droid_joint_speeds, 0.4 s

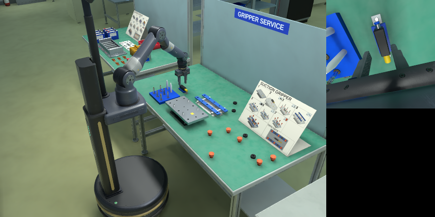R joints -17 62 68 0 51 106, 583 164 76, 0 0 -100, 100 3 0, 44. Torso joints 582. Base. Camera -440 -1590 1140, 36 76 -54, 89 -46 -5

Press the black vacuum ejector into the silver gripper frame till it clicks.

[-0.01, 0.08, -0.05, 0.00, -0.03, 0.03, 0.60, 0.000, 0.000, 0.000, 0.000]
